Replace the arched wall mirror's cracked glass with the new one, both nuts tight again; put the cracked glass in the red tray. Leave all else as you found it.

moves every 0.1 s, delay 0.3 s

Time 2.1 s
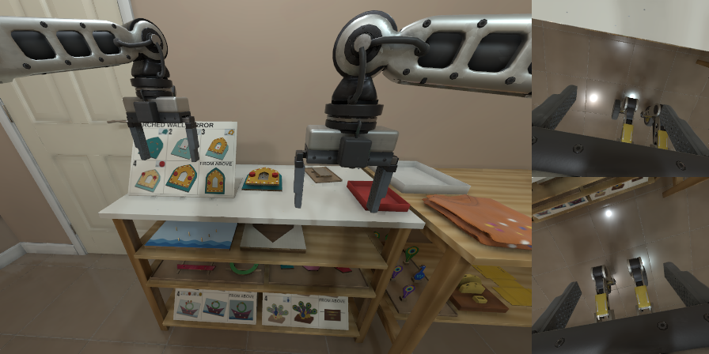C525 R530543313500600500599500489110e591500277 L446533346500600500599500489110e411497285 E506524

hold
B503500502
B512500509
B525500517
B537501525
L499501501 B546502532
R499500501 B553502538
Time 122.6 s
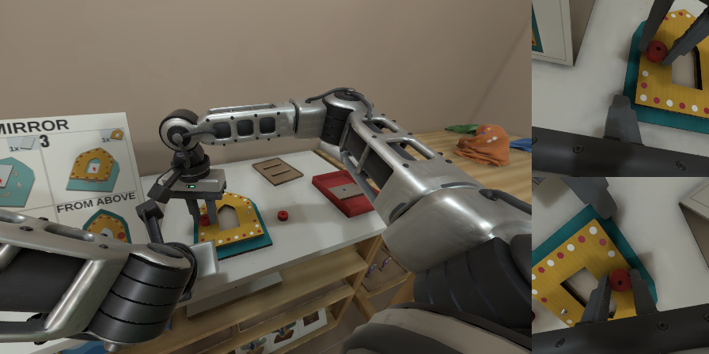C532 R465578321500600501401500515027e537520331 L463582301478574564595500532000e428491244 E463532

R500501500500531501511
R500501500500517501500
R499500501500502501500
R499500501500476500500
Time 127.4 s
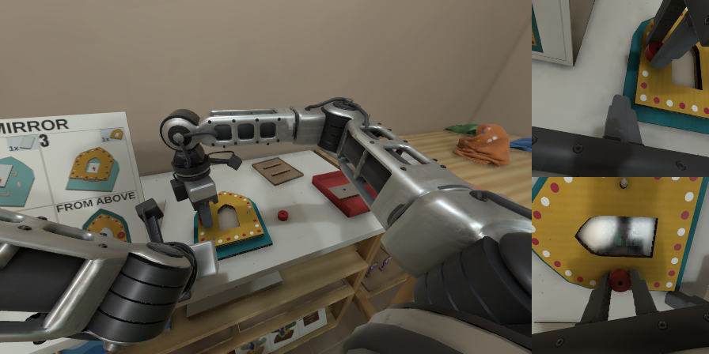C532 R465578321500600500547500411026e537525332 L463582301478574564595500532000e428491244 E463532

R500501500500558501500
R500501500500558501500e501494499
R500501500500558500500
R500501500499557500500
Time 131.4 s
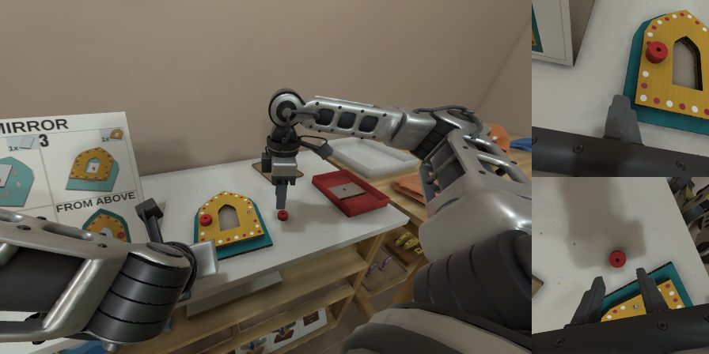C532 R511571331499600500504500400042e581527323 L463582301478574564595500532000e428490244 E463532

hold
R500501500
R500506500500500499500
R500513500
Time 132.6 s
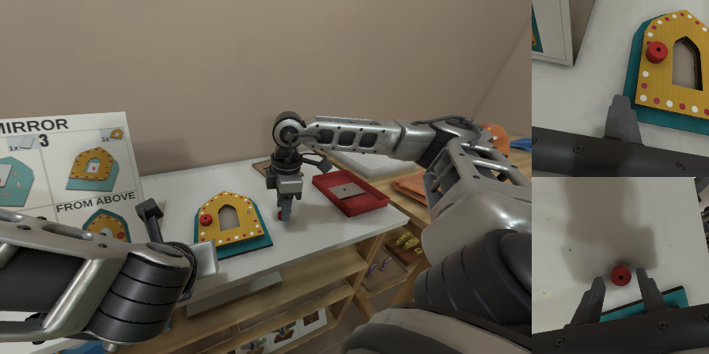C532 R512582332500600500514500401042e583531322 L463582301479574564595500532000e428490244 E463532

R500501500
R500500500500500500460
R500500500500500500460
R500500500500500500460
hold
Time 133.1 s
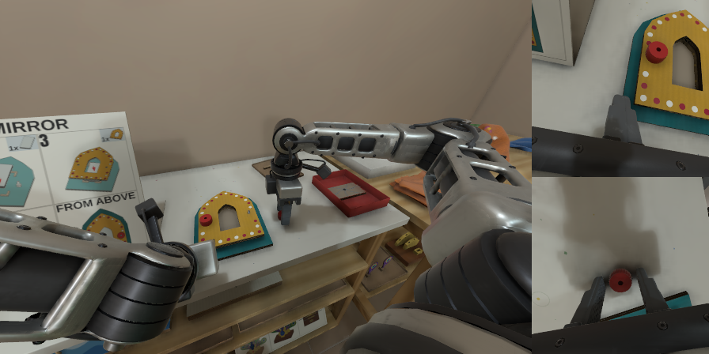C532 R512584332500600500514500401042e583532322 L463582301479574564595500532000e428490244 E463532

hold
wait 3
R500490501
R499480501500498500500
R495474500500487500500
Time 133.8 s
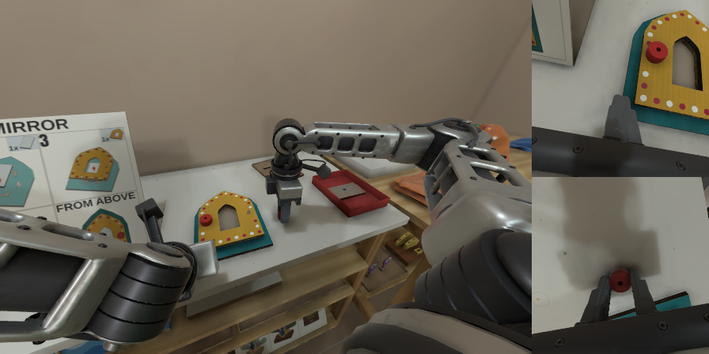C532 R512584332500600500514500401027e584532322 L463582301478574564595500532000e428490244 E463532

R492474499499473500500e489489505
R489482499499462500500e487491506
R487492499500455500500e488494506
R486497499500453500500
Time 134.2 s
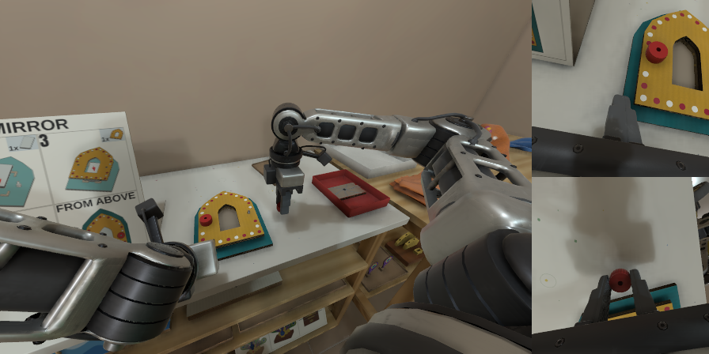C532 R511575332500600500528500404027e582530322 L463582301478574564595500532000e428490244 E463532

R485499498500452500500
R485501498500452500500
R486500499500452500500
R486500499500452500500e487497505
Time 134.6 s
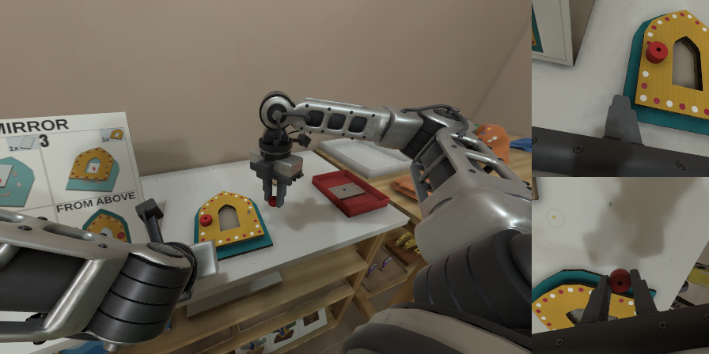C532 R505572331500600500582499443027e577527325 L463582301478574564595500532000e428491244 E463532

R485500498500452501500
R485500498500452501500
R486501499500452500500
R486500499501452500500
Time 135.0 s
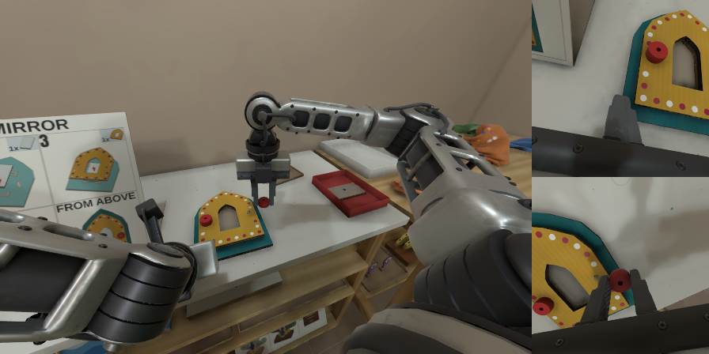C532 R499572330500600500599500513027e571527328 L463582301478574564595500532000e428491244 E463532

R487501499501454500500e488498503
R490505499500465500500
R493508499500477500500
R497506500500488500500
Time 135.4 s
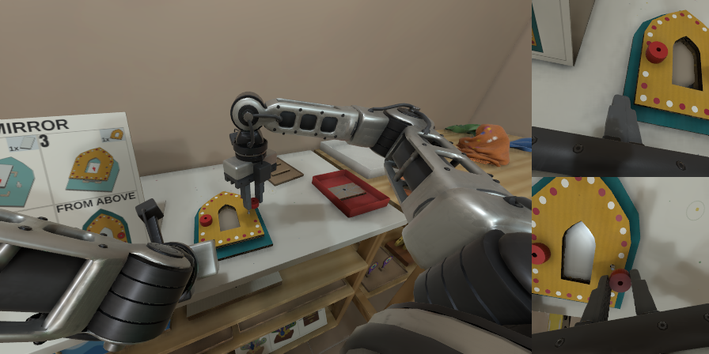C532 R492572330500600501565500576027e565527330 L463582301478574564595500532000e428491244 E463532

hold
hold
R499502500500492500500
R499504501500485500500
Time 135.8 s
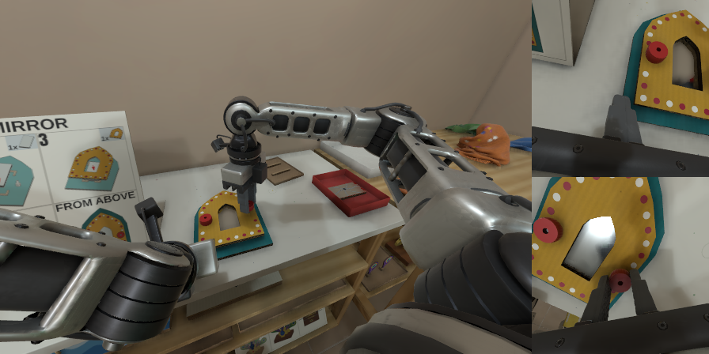C532 R490574329500600500540500592027e562527330 L463581301478574564595500532000e428490244 E463532

R500503501500490500500
R500501500500497500500
hold
hold
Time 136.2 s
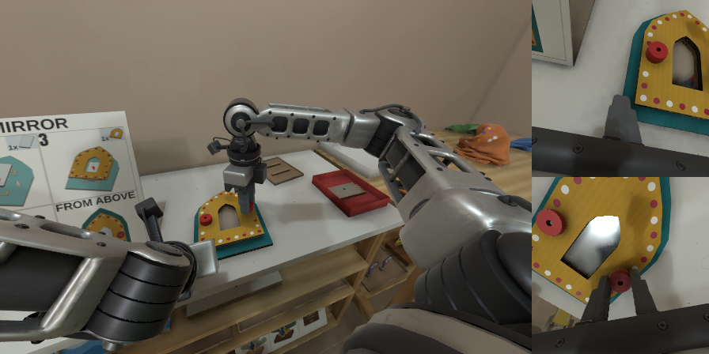C532 R490575329500600500527500596027e561528330 L463581301478574564595500532000e428490244 E463532

R500502500
R500504500
R500505501
R501505501
